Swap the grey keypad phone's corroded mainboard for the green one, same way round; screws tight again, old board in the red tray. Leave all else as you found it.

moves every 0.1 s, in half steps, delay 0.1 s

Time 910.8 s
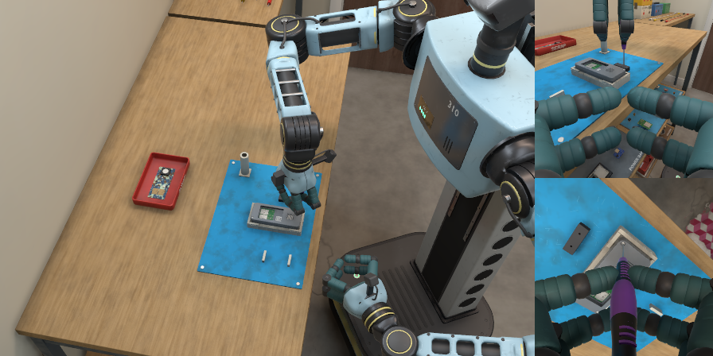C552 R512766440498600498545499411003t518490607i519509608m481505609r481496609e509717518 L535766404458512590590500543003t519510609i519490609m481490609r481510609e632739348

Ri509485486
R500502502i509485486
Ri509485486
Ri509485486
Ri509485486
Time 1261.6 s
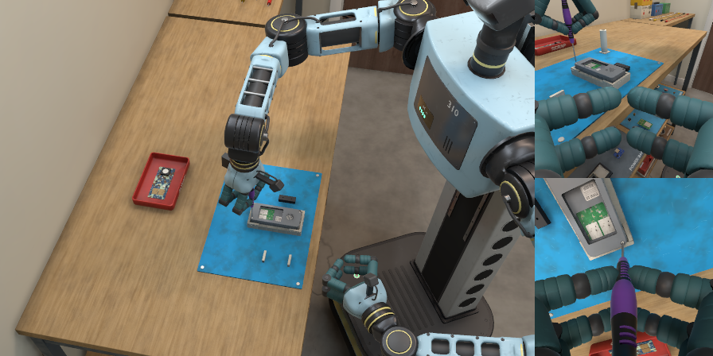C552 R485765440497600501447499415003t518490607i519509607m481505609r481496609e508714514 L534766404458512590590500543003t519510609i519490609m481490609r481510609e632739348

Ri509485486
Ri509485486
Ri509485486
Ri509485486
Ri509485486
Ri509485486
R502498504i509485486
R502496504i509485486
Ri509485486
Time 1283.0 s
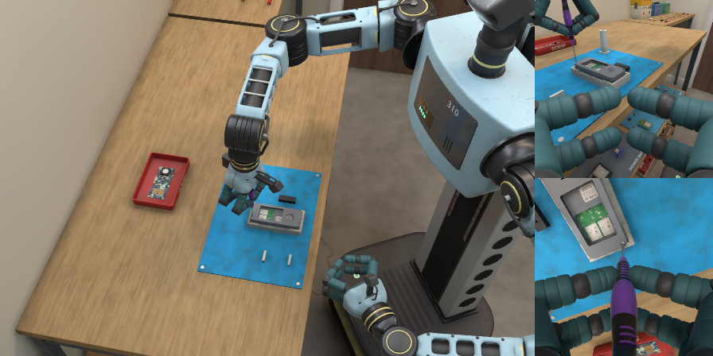C552 R485766441497600500445499417003t518490607i519509607m481505609r481496609e508714514 L535766404458512590590500543003t519510609i519490609m481490609r481510609e632739348

Ri509485486
Ri509485486
Ri509485486
R502502504500506500500i509485486
R505504506500520500500i509485486
R505504508500534500500i509485486
R505504508500542500500i509485486
R507504507500546500500i509485486
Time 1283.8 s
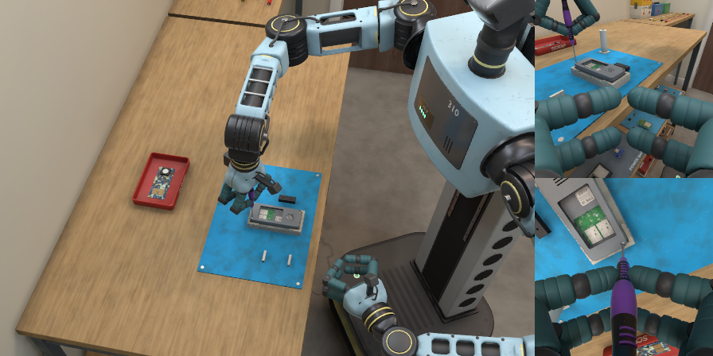C552 R485766441497600501434499425003t518490607i519509607m481505609r481496609e508714515 L535766404458512590590500543003t519510609i519490609m481490609r481510609e631739348

R507504507502548500500i509485486
R507504507502548500500i509485486
R507504507500548500500i509485486
R509504507500548502500i509485486
R509504507500548502500i509485486
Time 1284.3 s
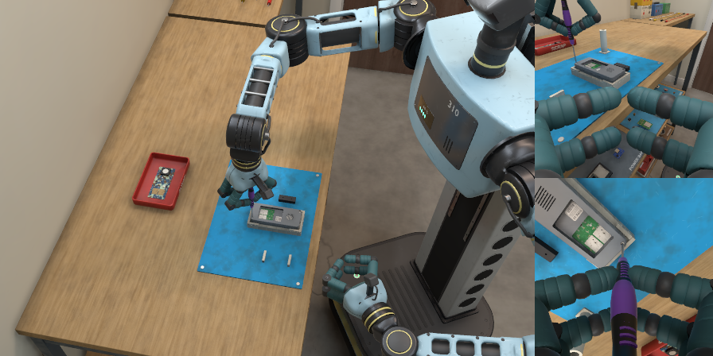C552 R486766442498600502413499451003t518490607i519509607m481505609r481496609e508715515 L535766404458512590590500543003t519510609i519490609m481490609r481510609e631739348

R509504505500548500500i509485486
R509504505500548500500i509485486
R509504505502548500500i509485486
R509504505502548500500i509485486
R508504503502542500500i509485486
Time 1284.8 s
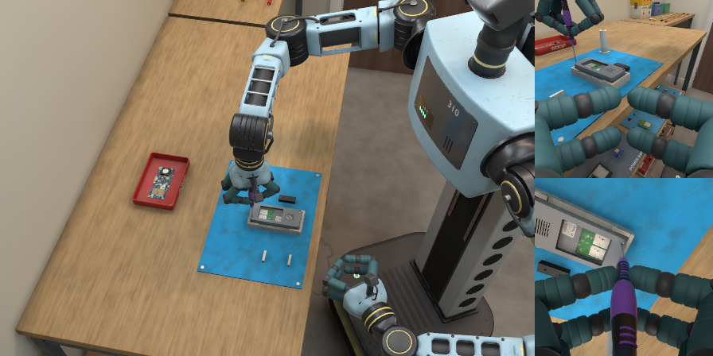C552 R488766443498600503402499481003t518490607i519509607m481505609r481496609e508715515 L535766404458512590590500543003t519510609i519490609m481490609r481510609e631739348

R506504503500528500500i509485486
Ri509485486
R502504504500506500500i509485486
Ri509485486
Ri509485486
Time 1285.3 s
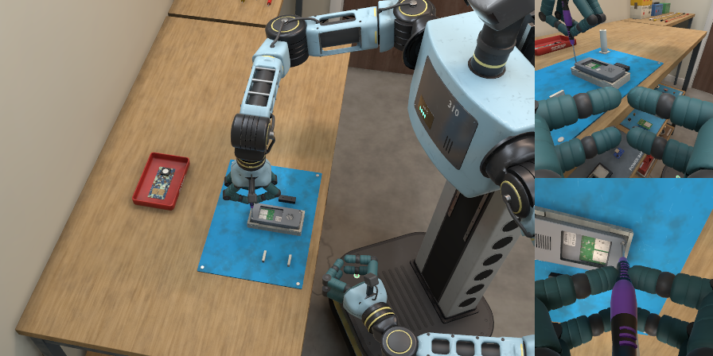C552 R489766443498600503400498494003t518490607i519509607m481505609r481496609e509716516 L535766404458512590590500543003t519510609i519490609m481490609r481510609e631739348

R500504502500502500500i509485486
R502504502500514500500i509485486
R506504503500528500500i509485486
R508504503502540500500i509485486
R508504503502546500500i509485486
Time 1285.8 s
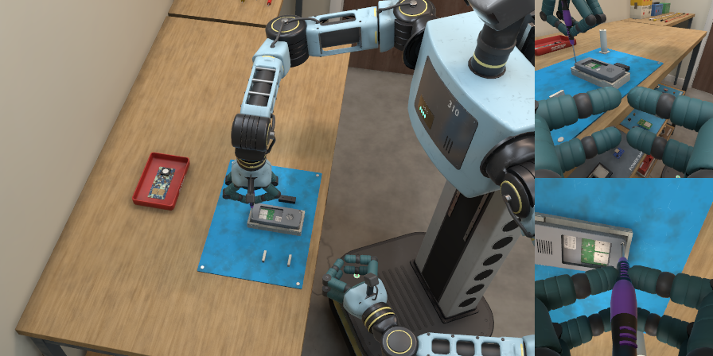C552 R489766443498600503400498506003t518490607i519509607m481505609r481496609e509716516 L535766404458512590590500543003t519510609i519490609m481490609r481510609e631739348

R508504501500548500500i509485486
R508504501500548500500i509485486
R508504501500548500500i509485486
R508504501500548498500i509485486
R508504499500548498500i509485486
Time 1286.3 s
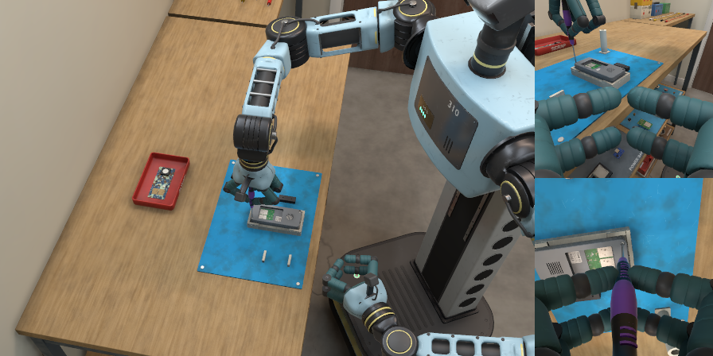C552 R491766443499600503407498537003t518490607i519509607m481505609r481496609e509717515 L535766404458512590590500543003t519510609i519490609m481490609r481510609e631739348

R508504499502548500500i509485486
R508504499502548500500i509485486
R508504497502548500500i509485486
R508504497500548500500i509485486
R508504497500546500500i509485486e504516496
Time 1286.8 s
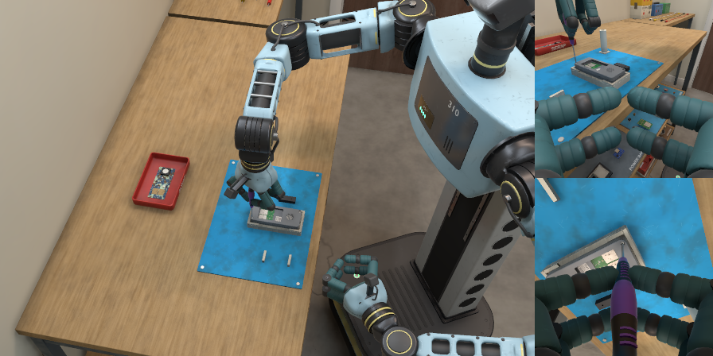C552 R492766442501600503424498565003t518490607i519509607m481505609r481496609e509717515 L535766404458512590590500543003t519510609i519490609m481490609r481510609e631739348

R506504499500534500500i509485486e504516498
Ri509485486
Ri509485486
R502504502500504498500i509485486
Ri509485486
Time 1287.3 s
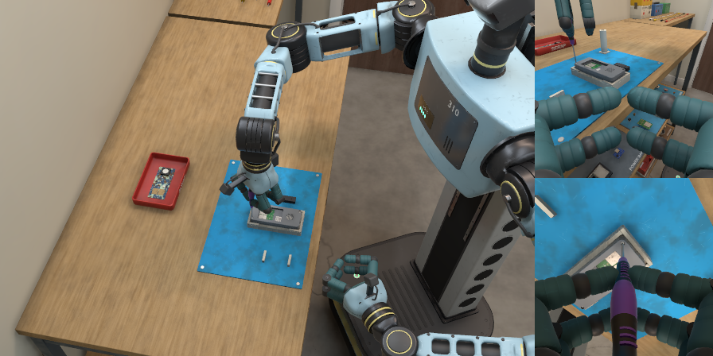C552 R492766441501600503435499576003t518490607i519509607m481505609r481496609e509719514 L535766404458512590590500543003t519510609i519490609m481490609r481510609e631739348

Ri509485486
R502504502500506500500i509485486
R504504500502520500500i509485486
R506504497502534500500i509485486
R506504495500544500500i509485486
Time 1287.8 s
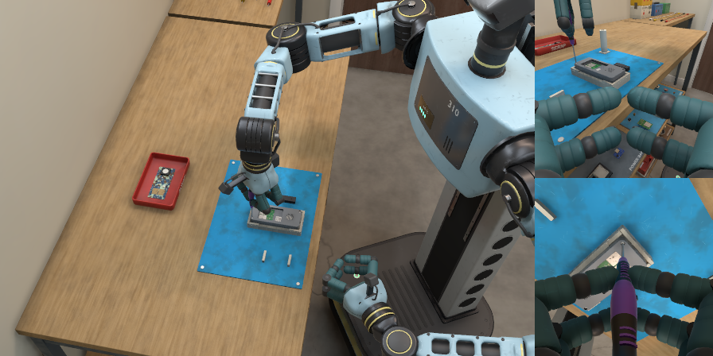C552 R493766441501600503442498581003t518490607i519509607m481505609r481496609e509719514 L535766404458512590590500543003t519510609i519490609m481490609r481510609e631739348

R506504495500548500500i509485486
R506504495500548498500i509485486
R504504496500548498500i509485486
R504504496500548498500i509485486
R504504496500548500500i509485486
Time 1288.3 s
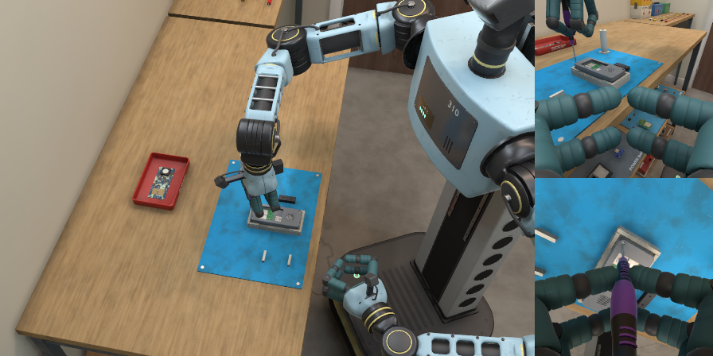C552 R493766440502600502471499596003t518490607i519509607m481505609r481496609e510720513 L535766404458512590590500543003t519510609i519490609m481490609r481510609e631739348

R504504496500548500500i509485486
R503504494500548500500i509485486
R501504494500548498500i509485486
R501504494500548498500i509485486
R500504496500548498500i509485486
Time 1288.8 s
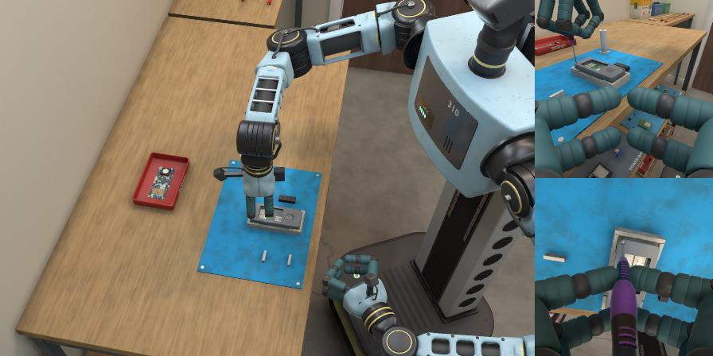C552 R494766438503600501504499600003t518490607i519509607m481505609r481496609e510721511 L535766404458512590590500543003t519510609i519490609m481490609r481510609e631739348

R500504496500542500500i509485486
R500504498500528500500i509485486
R502504500i509485486
Ri509485486
Ri509485486
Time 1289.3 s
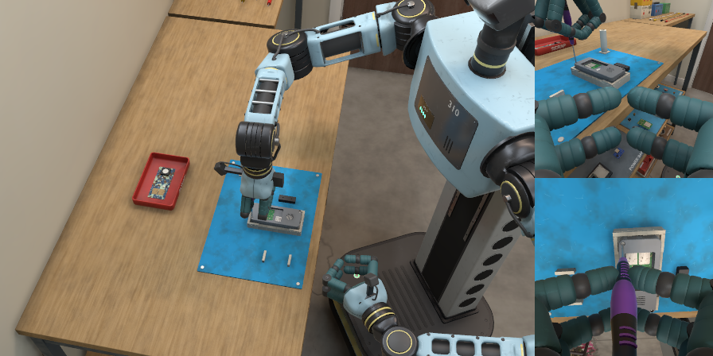C552 R494766437503600501522499597003t518490607i519509607m481505609r481496609e510721511 L535766404458512590590500543003t519510609i519490609m481490609r481510609e631739348

Ri509485486
R502504502500502498500i509485486
R500504500500514498500i509485486
R500504498500528498500i509485486
R500504496500540500500i509485486
R500504496500546500500i509485486
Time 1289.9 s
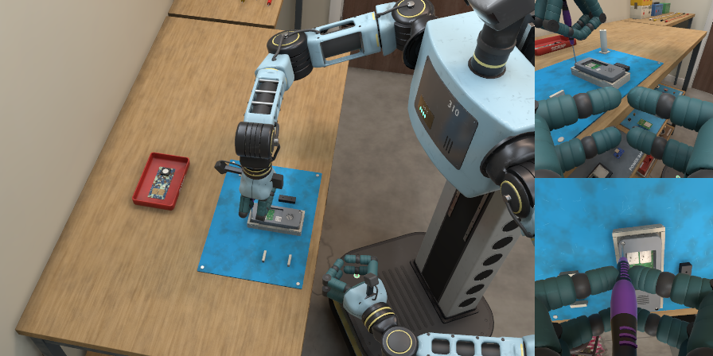C552 R493766437503600500534499594003t518490607i519509607m481505609r481496609e510722510 L535766404458512590590500543003t519510609i519490609m481490609r481510609e631739348

R498504496500548500500i509485486
R498504496500548500500i509485486
R498504496500548500500i509485486
R498504496500548500500i509485486
R496504496500548498500i509485486
